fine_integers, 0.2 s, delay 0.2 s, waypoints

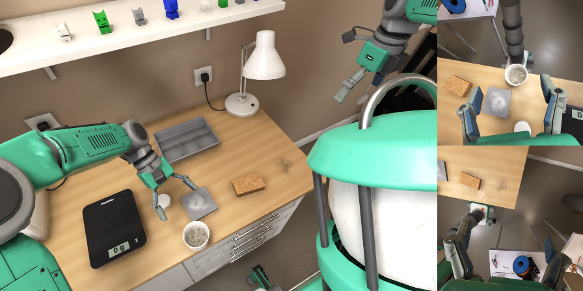R 381 -387 1284, 0 0 -100, 0 -100 0, 116. L 406 117 1077, -61 -27 -74, -40 92 0, 98. Base. Camera 128 138 1655, 55 -28 -79, -45 -89 0
38061,-38662,128391,-31397,24,27,11600,40635,11722,107743,4966,-23663,1900,9799,0,0,0

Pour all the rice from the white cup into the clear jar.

38053,-38662,128391,-31405,29,21,11598,40603,14167,101463,5970,-20934,3229,9800,3,-55,-1
